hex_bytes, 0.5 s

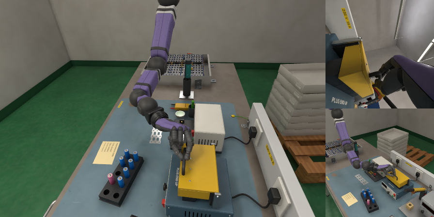R 41 464 381, 10 54 -84, 76 -58 -28, 4, tips 15 42 120, 23 58 122, 8 65 124, -8 28 65, -17 31 56. Base. Camera 643, -3 59 81, 100 5 0

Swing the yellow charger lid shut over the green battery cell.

7FF7F9804800800800ABA80173180C7F78BE8087F78887EC8008168537EE802831800800800
